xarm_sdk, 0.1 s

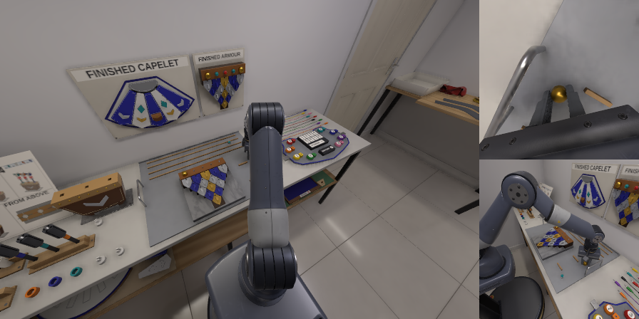R 564 -254 23, 0 1 -100, -75 67 1, 26. Base. Camera 12 114 675, 61 -33 -72, -48 -88 0
arm.set_servo_cartesian([563.7, -254.2, 22.6, 179.5, 0.3, -131.8])
arm.set_gripper_position(201)
base.move(0.0, 0.0, 0.0)

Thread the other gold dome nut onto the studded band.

arm.set_servo_cartesian([564.2, -250.8, 28.3, 179.4, 0.3, -129.8])
arm.set_gripper_position(131)
base.move(-0.1, -0.1, 0.0)
